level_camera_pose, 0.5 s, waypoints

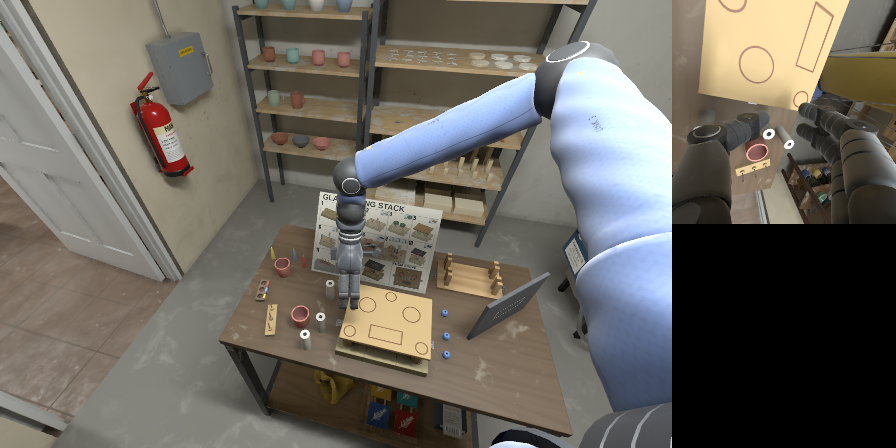R 31 734 476, -2 92 -39, 1 -39 -92, 36, tips 0 -30 177, 15 28 178, -15 28 178. Base. Camera 904, 0 69 73, 100 0 0
R508683369498592461501461408036t500500500i500500500m500500500 B500500500

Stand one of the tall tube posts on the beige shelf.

R488692369501600497529497404035t500499500
